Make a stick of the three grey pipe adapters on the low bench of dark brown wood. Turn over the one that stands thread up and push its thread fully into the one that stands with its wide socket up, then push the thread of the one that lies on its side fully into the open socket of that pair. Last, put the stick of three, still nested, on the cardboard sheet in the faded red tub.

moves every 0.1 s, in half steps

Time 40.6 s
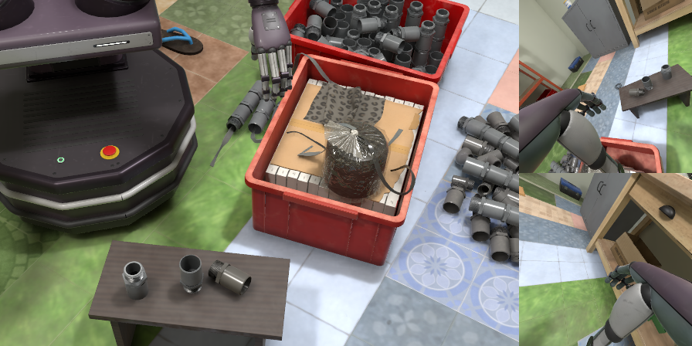C548 R326739403500600500524500403114t515476637i521609641m504609641r487610636l472611618e323629501 L504744536500600500476500597114t515524637i521391641m504391640r487390636l472389618e474607589

R500498502 L500498502
hold
hold
hold
L498500500
Le505502508
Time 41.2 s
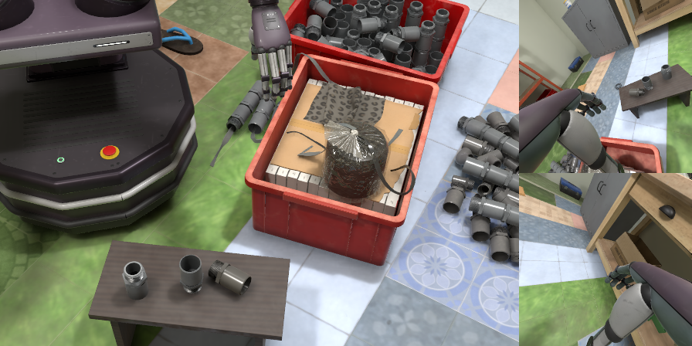C548 R326739403500600500524500403114t515476637i521609641m504609641r487610636l472611618e323629501 L504744536500600500476500597114t515524637i521391641m504391640r487390636l472389618e474607590

hold
hold
hold
Le503502508
hold
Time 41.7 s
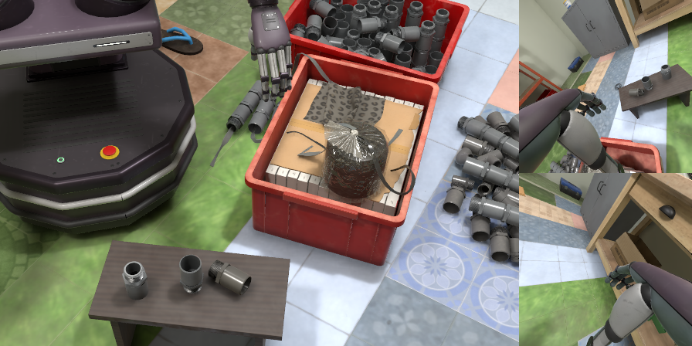C548 R326739403500600500524500403114t515476637i521609641m504609641r487610636l472611618e323629501 L503744536500600500477500597114t515524637i521391641m504391640r487390636l472389618e475608591

hold
R498498500
Lt500499500i500501500m500501500r500501500l500501500e503502508
L498496494500498498500t500489502i500512500m500512500r500512500l501510503
L495494484502496496500t500487502l501512502
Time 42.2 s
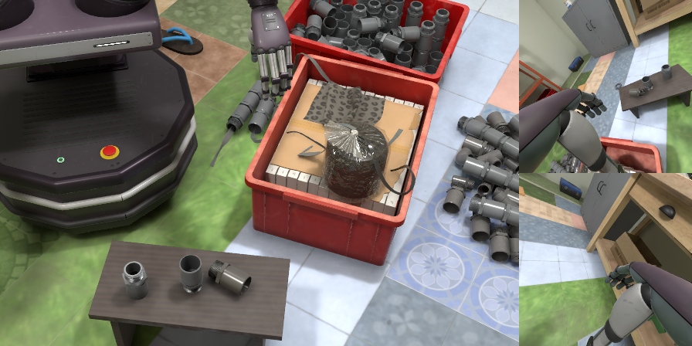C548 R326739403500600500524500403114t515476637i521609641m504609641r487610636l472611618e323629501 L503744535500600500476500597103t515517639i521399641m504399641r487398636l473396621e475608592

L490490463504490494500t500484501i500511500m500512500r500512500l500514501
L484486443509486491500t500487500i500512500m500512500r500512500l500511500
L479482426511482489500t500495500i500511500m500511500r500511500l500504500e509504491
L474476404513476485500t500497500i500505500m500505500r500505500l500504500e527514486
L469472390513472483500t500497500m500500499r500502500
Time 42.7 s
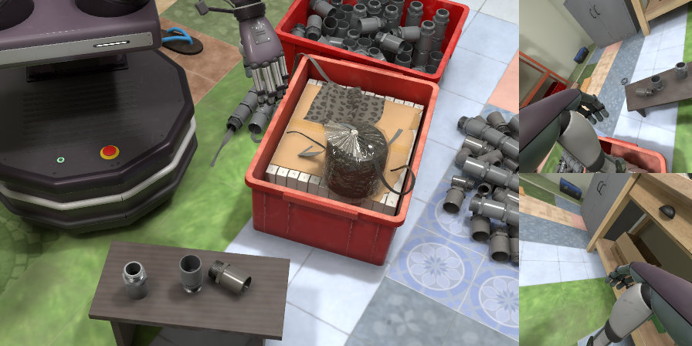C548 R326739403500600500524500403114t515476637i521609641m504609641r487610636l472611618e323629501 L501741523506600508466495594075t515503640i521413641m504413641r488413636l473409621e476609590

L464478385509470485500t500490501i500503500m500501500
L459492395503472490500t500498500i500502500
R500498502 L458516417492474501500t500503500i500501500
L458536437483478511500
L459554457475482520500
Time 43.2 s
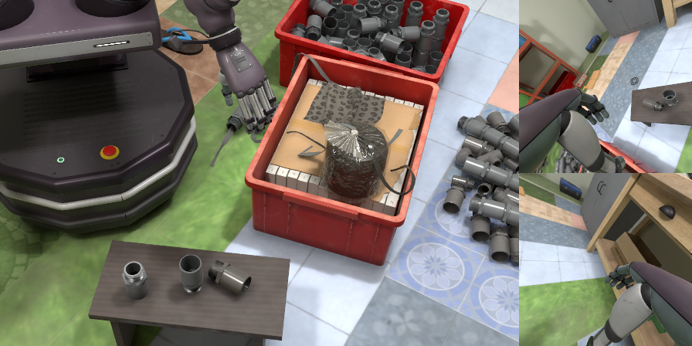C548 R326739403500600500524500403114t515476637i521609641m504609641r487610636l472611618e323629501 L493742503507599510447496585071t515501640i521415641m504414640r488413636l473411621e491620581

L456566467468484526500
L454572473464484528500
L454574473464484530500e585610494
L454574475464484530500e590630506
L454574475464484530500e589650514
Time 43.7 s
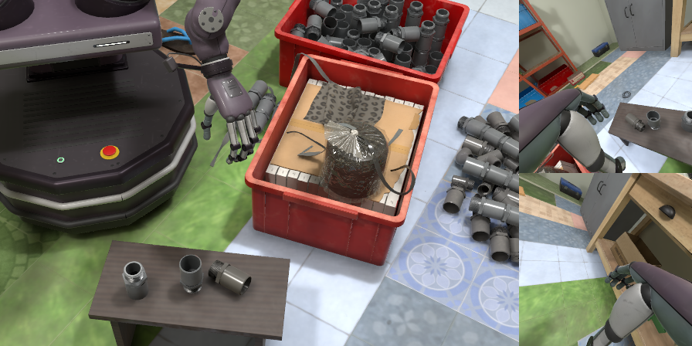C548 R326739403500600500524500403114t515476637i521609641m504609641r487610636l472611618e323629501 L481759494486597483436504577072t515502640i521415641m504414641r488413636l473411621e507639578

L454574475462484529500e581666522
L454574473462484529500e568680529
L454576473462484529500e554692538
L454576473464484530500e535698540
L452576475464484530500
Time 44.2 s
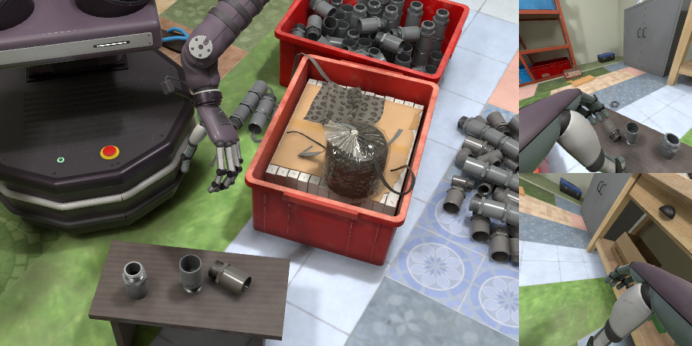C548 R326739403500600500524500403114t515476637i521609641m504609641r487610636l472611618e323629501 L470774486469584456427508568072t515502640i521415641m504414641r488413636l473411621e521676584

L452578475464484530500
L452580475464482528500
L452582475464482528500
L450582475464484530500e434694562
L450584475464484530500
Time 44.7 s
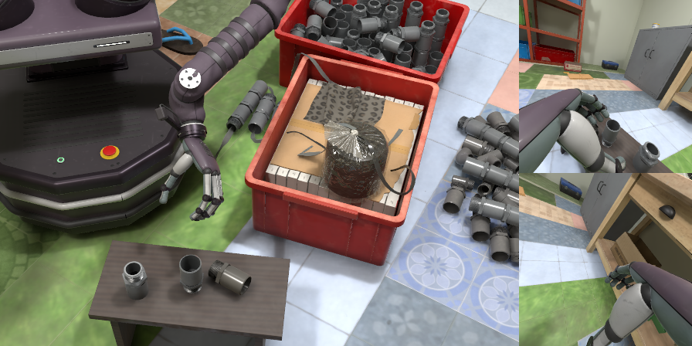C548 R326739403500600500524500403114t515476637i521609641m504609641r487610636l472611618e323629501 L460790479460561432417508556072t515502640i521415641m504414641r488413636l473411621e516717595

L450584475464484530500
L450584475464484528500e393652537
L450582473468484526500e405620506
L452578469472486524500e422590473
L458570467479488521500e441566450
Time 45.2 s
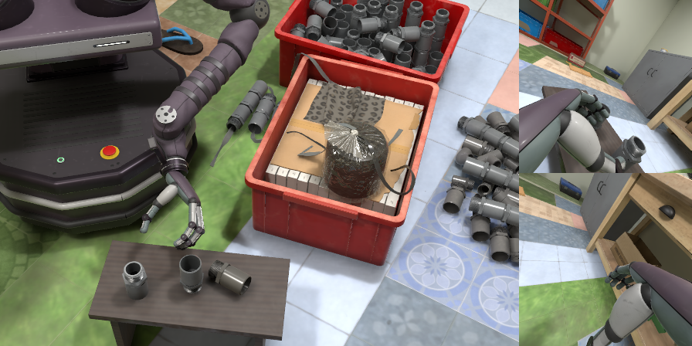C548 R326739403500600500524500403114t515476637i521609641m504609641r487610636l472611618e323629501 L450805471459534415410503545072t515502640i521415641m504414641r488413636l473411621e496747600

L468560468483490515500e458546441
L478544472489494509500e474528446
L485528481494496506500e485514457
L493514489
hold
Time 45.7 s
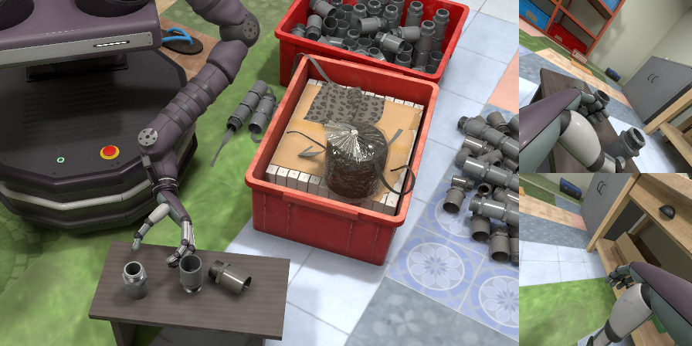C548 R326739403500600500524500403114t515476637i521609641m504609641r487610636l472611618e323629501 L446813466460526412409500541072t515502640i521415641m504414641r488413636l473411621e490754590

hold
hold
L496502494e501498484
L491504485e502498468
L484510469e500498444
L477514456e495496423
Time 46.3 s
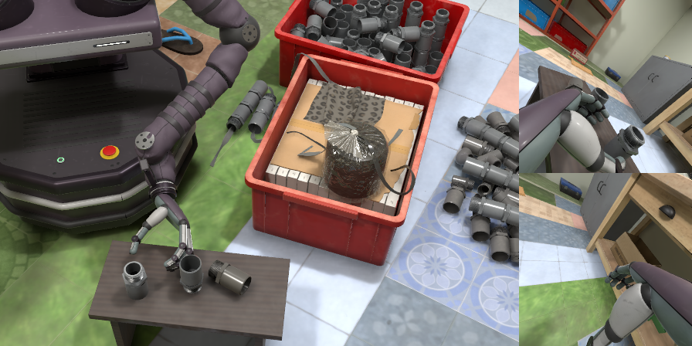C548 R326739403500600500524500403114t515476637i521609641m504609641r487610636l472611618e323629501 L445814464460526412409500541072t515502640i521415641m504414641r488413636l473411621e490753585

L472516446e490492405
L470518442e487486395
L471514448e487482401
L477510456e488482415
L484504469e492482437
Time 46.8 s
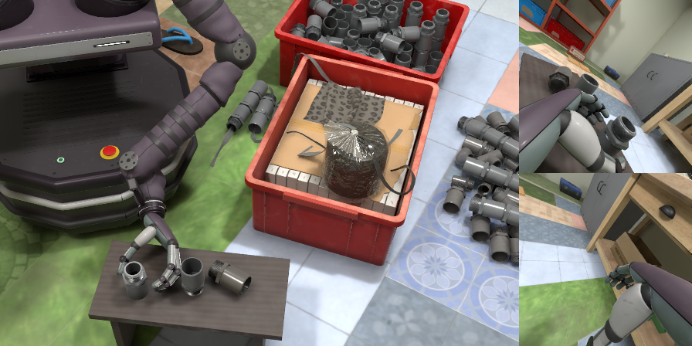C548 R326739403500600500524500403114t515476637i521609641m504609641r487610636l472611618e323629501 L439817453460526412409500541072t515502640i521415641m504414641r488413636l473411621e488751565

L491502479e495486456
Le498490474
hold
hold
hold
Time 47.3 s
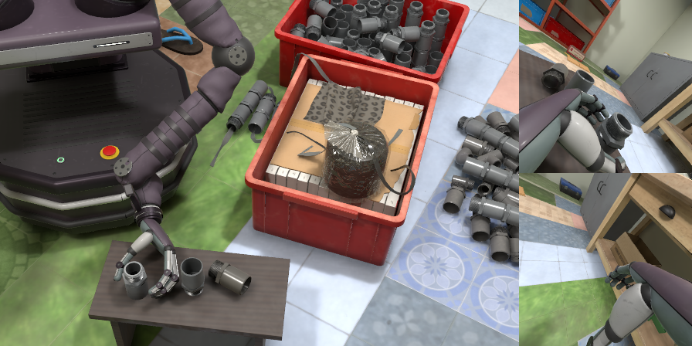C548 R326739403500600500524500403114t515476637i521609641m504609641r487610636l472611618e323629501 L438818450460526412409500541072t515502640i521415641m504414641r488413636l473411621e487749559

L500498502500502500500t500496500i500505500m500505500r500505500l500505500
hold
Lt500496500i500505500m500505500r500505500l500505500
Lt500497500i500505500m500505500r500505500l500505500
Lt500497500i500505500m500505500r500505500l500505500
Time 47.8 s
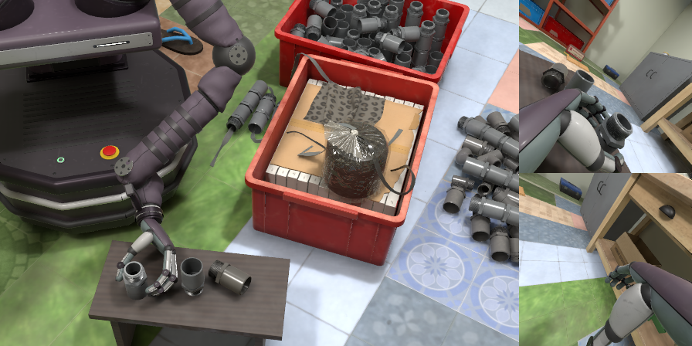C548 R326739403500600500524500403114t515476637i521609641m504609641r487610636l472611618e323629501 L438818450460526412409500542061t515497640i521422641m504421641r488420636l473418621e488749559

Lt500497500i500505500m500505500r500505500l500505500
Lt500497500i500505500m500505500r500505500l500505500
Lt500497500i500505500m500505500r500505500l500505500
Lt500496500i500505500m500505500r500505500l500505500
Lt500496500i500505500m500505500r500505500l500505500
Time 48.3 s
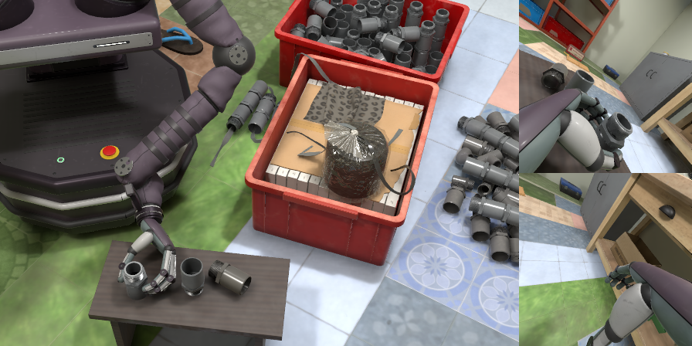C548 R326739403500600500524500403114t515476637i521609641m504609641r487610636l472611618e323629501 L438818450460526412409500542045t515491640i521431641m504430641r488429636l473428621e488749559

Lt500496500i500505500m500505500r500505500l500505500
Lt500496500i500505500m500505500r500505500l500505500
Lt500501500i500505500m500500499r500501500l500505500
Lt500499500i500501500m500501500r500501500l500506500
Lt501483498i500506498m500504499r500502499
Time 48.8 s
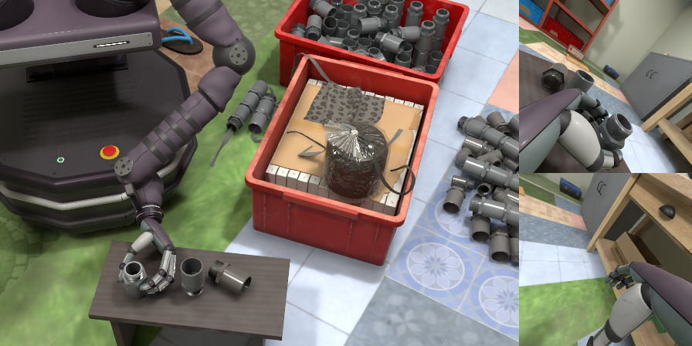C548 R326739403500600500524500403114t515476637i521609641m504609641r487610636l472611618e323629501 L438818450460526412409500542041t515491640i521436641m504433641r487433636l473436621e488749559

Lt502468493i499514494m500509497r500504499
L500498500t503459489i499520492m500512496r500506498
L500492500t502462489m500512495r501506498
L500482500t501462489i498523492m500514495l500502500e509484485
L498464500500500496500e520464471
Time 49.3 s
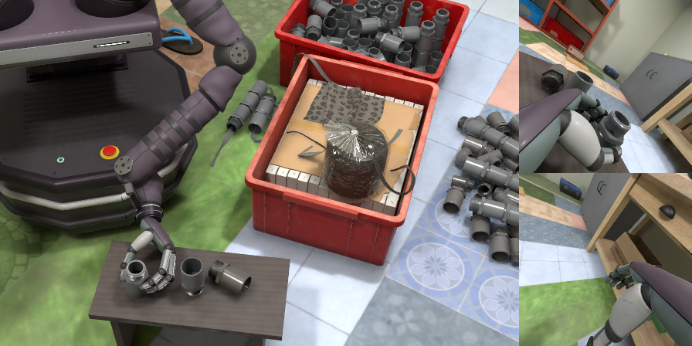C548 R326739403500600500524500403114t515476637i521609641m504609641r487610636l472611618e323629501 L438816450460526412409500542035t517485639i520436641m503434640r488433636l473439621e488748559

L498446500501502490500t500462489i499523491m501514495e527446456
L498434498499502480500e530434448
L496426498500504472500e529434452
L494424498500506464500
L494426500499508458500
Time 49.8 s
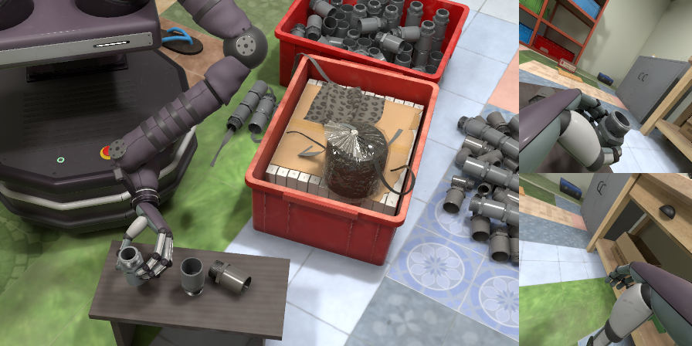C548 R326739403500600500524500403114t515476637i521609641m504609641r487610636l472611618e323629501 L437803450463534413412516544035t517486639i522436641m504434641r488433636l473439621e494735549

L498434500499510454500
L504444500499510454500
L510456501499510454500
L516468503499508452500
L520476503499508452500t499462489e513464489
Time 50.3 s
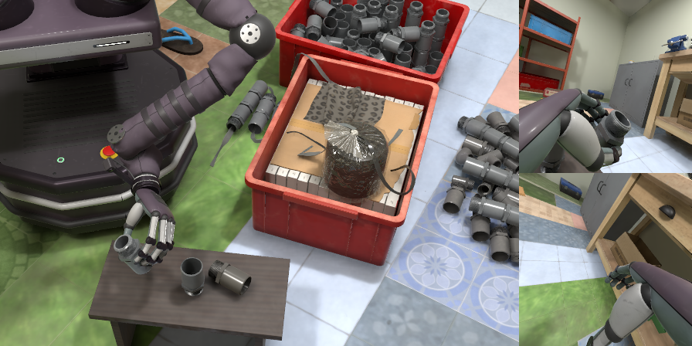C548 R326739403500600500524500403114t515476637i521609641m504609641r487610636l472611618e323629501 L439793450471546416426545550035t517486639i522436641m504434641r488433636l473439621e498724543

L520478503501508452500e512470495
L522480503501508454500
L522480503501510454500
L522480501499510454500
L522480503499510452500
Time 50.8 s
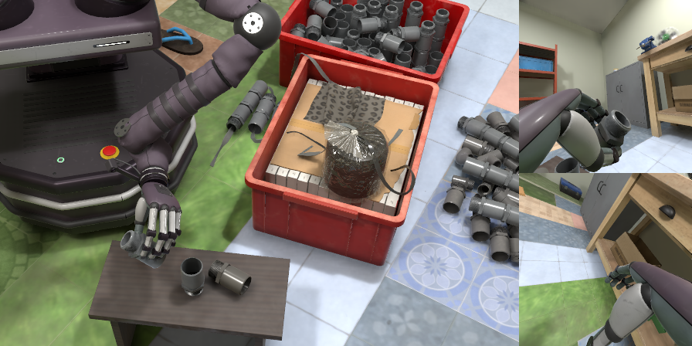C548 R326739403500600500524500403114t515476637i521609641m504609641r487610636l472611618e323629501 L444790451482554418447565554035t517486639i522436641m504434641r488433636l473439621e501715541

L522480503499508452500
L522480503501508452500
L522480503501508452500
L522482503501508452500
L522482503499508454500
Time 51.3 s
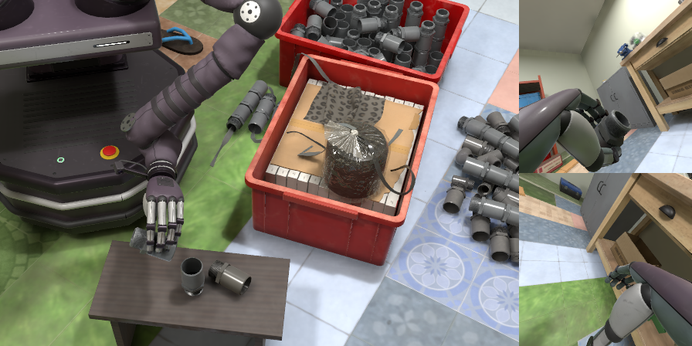C548 R326739403500600500524500403114t515476637i521609641m504609641r487610636l472611618e323629501 L450786452499558419480579557035t517486639i522436641m504434641r488433636l473439621e501705536

L520482503499510454500t498462489
L520484503501510454500
L520484503501508452500e497464488
L518488505501508452500l500503499e495468488
L516492505499508452500e489474483
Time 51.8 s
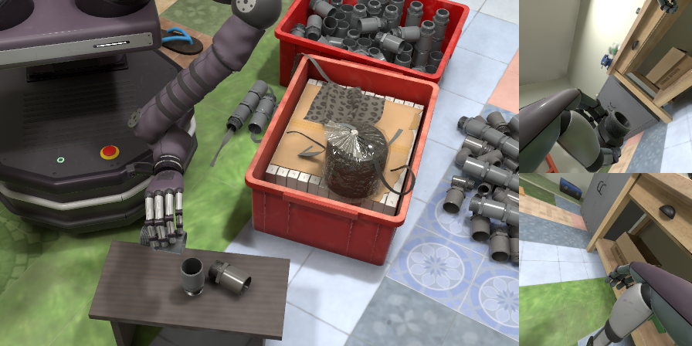C548 R326739403500600500524500403114t515476637i521609641m504609641r487610636l472611618e323629501 L455783452514557419512581558035t516486639i522437640m504434641r488433636l473440620e500697533

L514496505499508452500e487474481
L512500503499508454500
L512502503501508454500
L512502503501510454500
L512502505501508452500
